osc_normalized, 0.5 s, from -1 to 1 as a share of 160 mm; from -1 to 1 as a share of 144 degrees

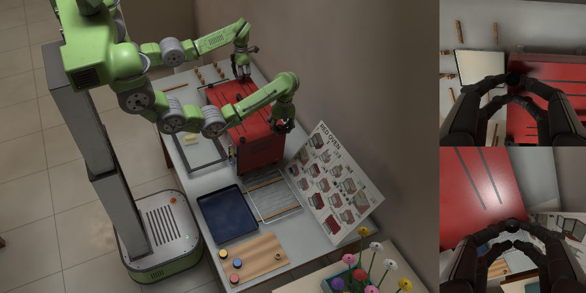R 612 -222 258, 0 1 -100, 95 -31 0, 20, tips 19 -18 147, 18 18 146, -18 8 143, -18 -8 143. L 600 154 259, -1 0 -100, 3 -100 0, 19, tips 18 17 146, 18 -18 147, -18 -7 143, -18 7 143. Base. Camera 30 -1133 1442, 21 60 -77, 93 -37 -5

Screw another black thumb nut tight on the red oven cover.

[-0.048, 0.038, 0.002, 0.000, 0.000, -0.226, 0.94, 0.000, 0.032, -0.015, 0.000, -0.046, -0.020, 0.000, -0.047, -0.019, 0.000, 0.045, -0.018, 0.015, 0.061, -0.001, 0.001, -0.003, -0.226, 0.94, 0.000, 0.000, 0.000, 0.000, 0.000, 0.000, 0.000, 0.000, 0.000, 0.000, 0.000, 0.000, 0.000, 0.000, 0.000]
